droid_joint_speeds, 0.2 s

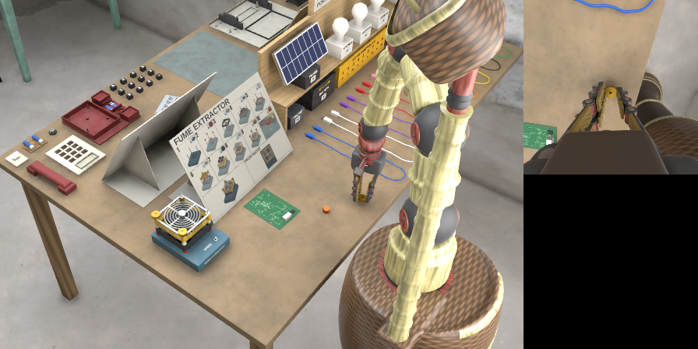R joints 43 12 47 104 0 17 35, 345 -288 841, 0 0 -100, -98 -21 0, 22. Torso joints 274. Base. Camera -290 1011 2323, 44 -56 -70, -78 -62 0

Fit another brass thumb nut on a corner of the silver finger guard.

[-0.28, -0.17, -0.10, 0.09, -0.02, 0.18, -0.22, 0.92, 0.000, 0.000, 0.000, 0.00]
